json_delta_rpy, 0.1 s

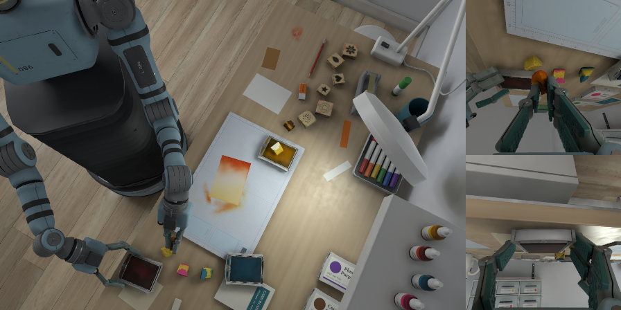R 604 11 26, 47 60 -64, -79 61 0, 88. L 580 163 87, 56 -32 -76, 50 87 0, 11. Camera 664 313 1087, -27 8 -96, 29 96 0

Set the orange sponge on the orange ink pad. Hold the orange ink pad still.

{"right": {"grip": 0.67}, "left": {"position": {"x": 7.2, "y": -20.8, "z": -0.1}, "rotation": {"roll": 0.0, "pitch": -0.2, "yaw": -1.4}}}
